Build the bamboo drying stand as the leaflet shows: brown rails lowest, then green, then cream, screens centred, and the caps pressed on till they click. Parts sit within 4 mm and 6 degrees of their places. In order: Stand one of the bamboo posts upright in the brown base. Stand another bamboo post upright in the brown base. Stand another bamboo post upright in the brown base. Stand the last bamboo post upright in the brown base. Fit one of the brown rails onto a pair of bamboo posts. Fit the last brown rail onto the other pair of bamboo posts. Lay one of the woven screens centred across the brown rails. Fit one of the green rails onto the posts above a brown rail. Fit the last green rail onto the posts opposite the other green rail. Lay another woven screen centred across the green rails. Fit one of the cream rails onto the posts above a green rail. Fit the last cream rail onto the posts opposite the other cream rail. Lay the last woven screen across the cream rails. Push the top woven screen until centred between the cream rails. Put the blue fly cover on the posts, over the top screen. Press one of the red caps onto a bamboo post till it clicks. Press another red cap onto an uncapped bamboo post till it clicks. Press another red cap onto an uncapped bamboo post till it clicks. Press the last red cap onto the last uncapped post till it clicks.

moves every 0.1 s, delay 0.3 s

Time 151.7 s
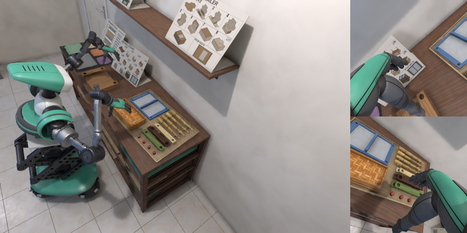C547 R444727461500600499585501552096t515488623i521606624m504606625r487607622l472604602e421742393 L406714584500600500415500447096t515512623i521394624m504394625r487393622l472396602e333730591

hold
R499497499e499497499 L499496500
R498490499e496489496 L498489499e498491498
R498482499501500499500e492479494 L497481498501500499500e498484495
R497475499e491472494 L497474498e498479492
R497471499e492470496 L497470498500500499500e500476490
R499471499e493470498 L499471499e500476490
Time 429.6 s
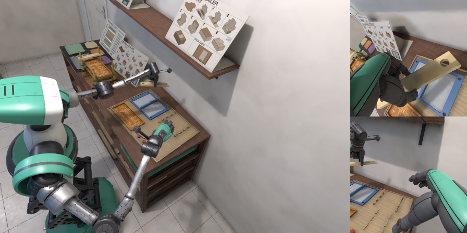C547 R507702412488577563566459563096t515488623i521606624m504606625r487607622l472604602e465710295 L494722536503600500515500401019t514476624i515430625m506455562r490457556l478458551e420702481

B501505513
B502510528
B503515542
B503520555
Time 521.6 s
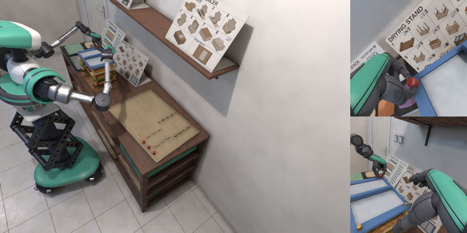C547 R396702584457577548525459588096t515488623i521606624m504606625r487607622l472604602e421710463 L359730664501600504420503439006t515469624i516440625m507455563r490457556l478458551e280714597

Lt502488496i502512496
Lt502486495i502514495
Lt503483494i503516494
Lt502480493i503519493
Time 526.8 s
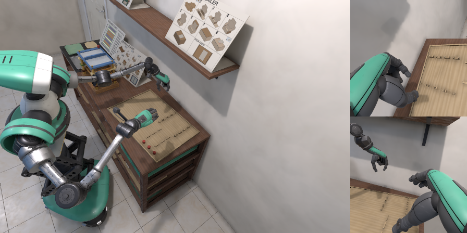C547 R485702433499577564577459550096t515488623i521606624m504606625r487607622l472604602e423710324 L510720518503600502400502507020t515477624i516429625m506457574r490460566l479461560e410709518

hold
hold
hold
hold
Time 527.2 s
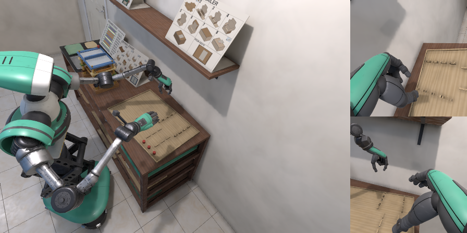C547 R486702428501577564578459548096t515488623i521606624m504606625r487607622l472604602e422710321 L513720512503600501401503510020t515477624i516429625m506457574r490460566l479461560e412709515

hold
L493500494t500501500i500499500
L488501483
L480503470500501501500
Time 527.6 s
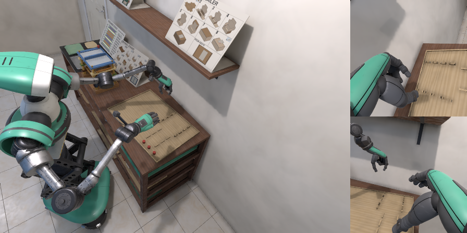C547 R487702426501577564578459548096t515488623i521606624m504606625r487607622l472604602e422710321 L514720511503600502401503510020t515477624i516429625m506457574r490460566l479461560e413709515

L475506461t500501500
L471513457499501501500
L471519458499501502500
L473526461499501502500
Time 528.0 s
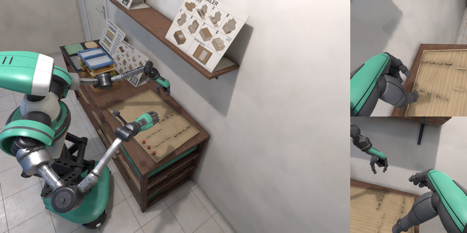C547 R487702427501577564578459548096t515488623i521606624m504606625r487607622l472604602e422710322 L510721505503600502401503510021t515478624i516428625m506457574r490460566l479461560e410714516

L476531463
L478537466499501501500
L480540470
L482545474500501501500
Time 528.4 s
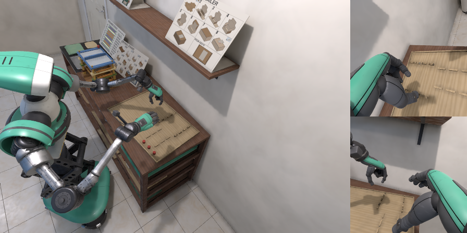C547 R487702427501577564578459548096t515488623i521606624m504606625r487607622l472604602e422710322 L499728488502600501401502511022t515479624i516428625m506457574r490460566l479461560e405724515

L484546477499501501500
L485547478
L486547479499501501500
L486547479
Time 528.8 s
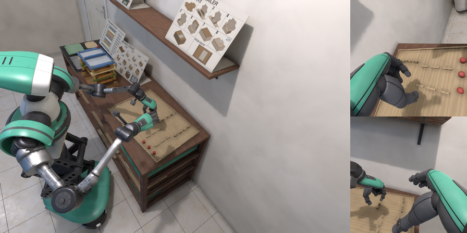C547 R487702427501577564578459548096t515488623i521606624m504606625r487607622l472604602e422710322 L492742476502600501401502512022t515479624i516428625m506457574r490460566l479461560e398734514

L486544480
L489535484
L492525489
L496513494500500500500
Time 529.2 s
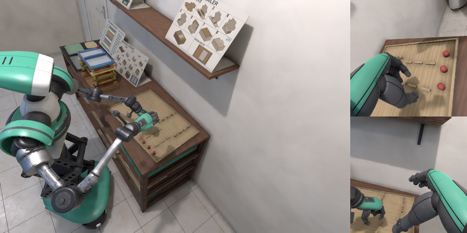C547 R487702427501577564578459548096t515488623i521606624m504606625r487607622l472604602e422710322 L485764466500600500401500513022t515479624i516428625m506457574r490460566l479461560e390742511

hold
hold
hold
hold
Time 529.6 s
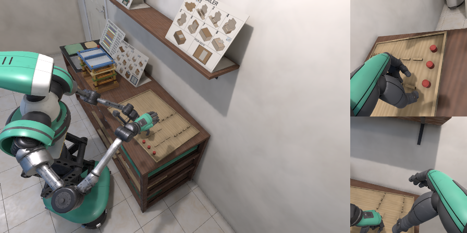C547 R487702427501577564578459548096t515488623i521606624m504606625r487607622l472604602e422710322 L482775461500600500401500513022t515479624i516428625m506457574r490460566l479461560e386746509

hold
hold
L500499499
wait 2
L500500500
L501502500
L503510497
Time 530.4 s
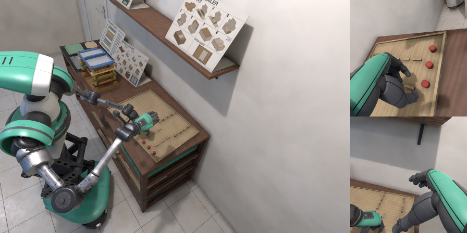C547 R487702427501577564578459548096t515488623i521606624m504606625r487607622l472604602e422710322 L482776461500600500401500513022t515479624i516428625m506457574r490460566l479461560e386746509

L504519494500501500500
L504530494
L504536495500501500500
L502532498e498503496
L500523500500500500500
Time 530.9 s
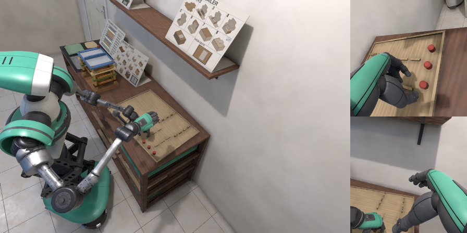C547 R487702427501577564578459548096t515488623i521606624m504606625r487607622l472604602e422710322 L483780460500600500401500514022t515479624i516428625m506457574r490460566l479461560e387747507

L499511500
L499504499
hold
Lt500497500i499501500
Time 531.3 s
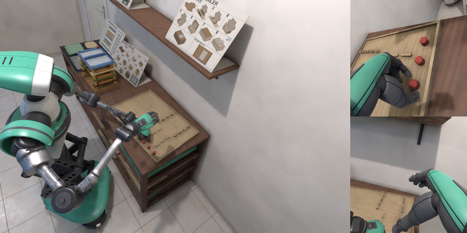C547 R487702427501577564578459548096t515488623i521606624m504606625r487607622l472604602e422710322 L484792458500600500401500515022t515479624i516428625m506457574r490460566l479461560e386748505

Lt500495500i499503500
hold
Lt500496500i500504500
Lt500496500i500504500
Li500504500
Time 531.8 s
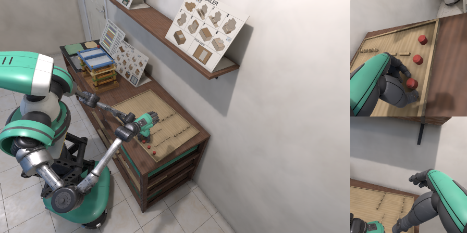C547 R487702427501577564578459548096t515488623i521606624m504606625r487607622l472604602e422710322 L484793458500600500401500515020t515477624i515428625m506457574r490460566l479461560e385748505

Lt500496500i500504500
Lt500496500i500504500
Li501504500
Lt500501500i500501500
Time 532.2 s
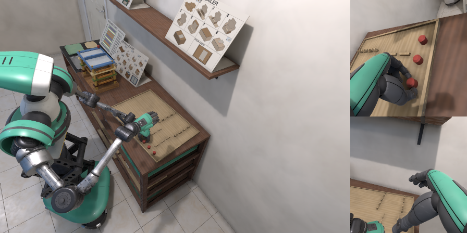C547 R487702427501577564578459548096t515488623i521606624m504606625r487607622l472604602e422710322 L484793458500600500401500515012t515472624i515433625m506457574r490460566l479461560e385748505

Lt500493498i501508498m500500499r500500499l500500499
Lt501485495i502514495m500500497r500500497l500500497
Lt502480493i503518493
Li503518494m500500497r500500497
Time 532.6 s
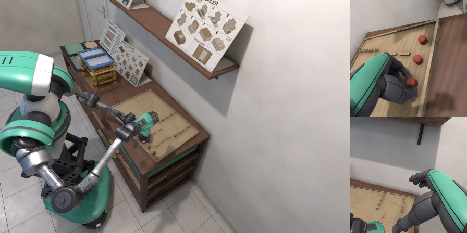C547 R487702427501577564578459548096t515488623i521606624m504606625r487607622l472604602e422710322 L484793458500600500401500515009t515470625i515435626m506457574r490460566l479461560e385748505

Lt501485495i502514495m500500497r500500497l501499497
Lt501492498i501507498m500500497
Li501508498m500500497r500500497
L500498500m500500497r500500497l500500498
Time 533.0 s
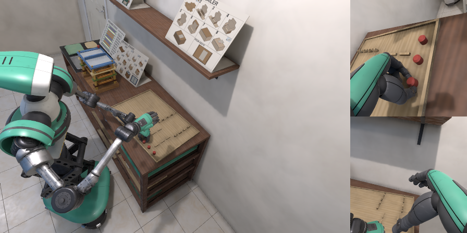C547 R487702427501577564578459548096t515488623i521606624m504606625r487607622l472604602e422710322 L484793458500600500401500515005t515467623i516438625m507457571r490460562l479461557e385748505

L500490500m500500497l500500498
L500480501
L500465502m500500497r500499498l500499498
L501454504500501500500
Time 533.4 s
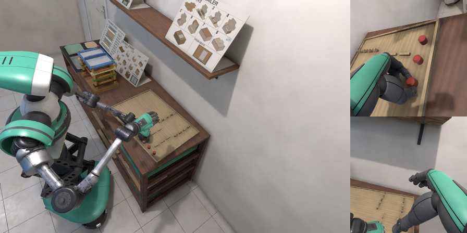C547 R487702427501577564578459548096t515488623i521606624m504606625r487607622l472604602e422710322 L484793458500600500401500515006t515468624i515437625m507456567r490460559l479460554e385748505

L504447511500502500500t501490497i501510497m500499498
L506448518500502501500t501488496i502512496r499499499l500499499
L508448522500502501500t501486496i502514496m500499499
L508448524500503500500t502484495i503516495r499498499
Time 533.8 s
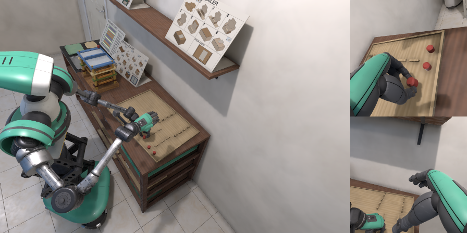C547 R487702427501577564578459548096t515488623i521606624m504606625r487607622l472604602e422710322 L484780459500600500401500515006t515468624i515437625m507456564r491459557l479459552e388746507

L508448524500503500500t501486496i502514496
L508448524500503500500t501493498i501508498
L509449525500503500500
L510451527500503500500
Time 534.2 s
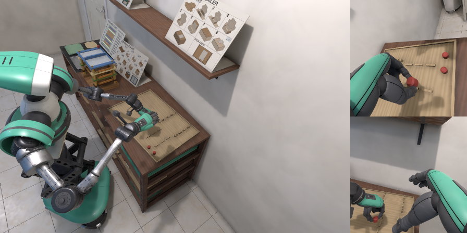C547 R487702427501577564578459548096t515488623i521606624m504606625r487607622l472604602e422710322 L487756469500600500402500519006t515467624i516437625m507455563r490458556l478458551e393740512

L511455532500503500500t501492498
L512458536500504500500
L514464542499505500500
L516471546499505500500t501489497i502511497
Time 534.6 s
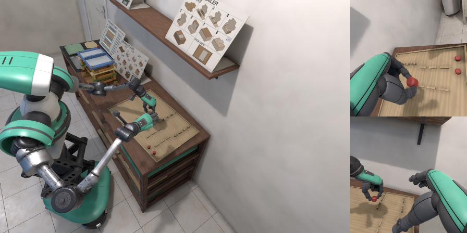C547 R487702427501577564578459548096t515488623i521606624m504606625r487607622l472604602e422710322 L491735479500600499403500523007t515468624i515437625m507455563r490457556l478458551e399731516

L517480550500505500500t501487496i502513496
L517487550500505500500t502485495i503516495
L514493541500504499500t502483494i503518493
L510496529500503499500t502481493i503519492
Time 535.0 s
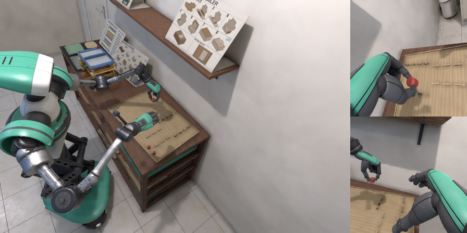C547 R487702427501577564578459548096t515488623i521606624m504606625r487607622l472604602e422710322 L496722497499600498404500529007t515467624i515437625m507455563r490457556l478458551e404721520

L505499515t502480493i503520492
hold
L500500500t502483494i503516494
Lt501490497i501509497
